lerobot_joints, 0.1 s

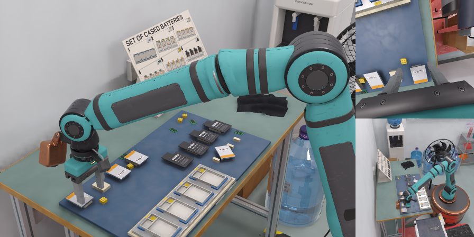R joints -22 16 99 0 65 23, 726 272 67, -1 0 -100, 2 100 0, 63. Camera 34 904 863, 47 -71 -53, -84 -55 0
{"j1.pos": -22.3, "j2.pos": 15.7, "j3.pos": 99.2, "j4.pos": 0.2, "j5.pos": 65.4, "j6.pos": 23.3, "grip.pos": 58}

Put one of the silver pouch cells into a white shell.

{"j1.pos": -21.6, "j2.pos": 19.1, "j3.pos": 94.8, "j4.pos": 0.0, "j5.pos": 66.1, "j6.pos": 22.7, "grip.pos": 58}
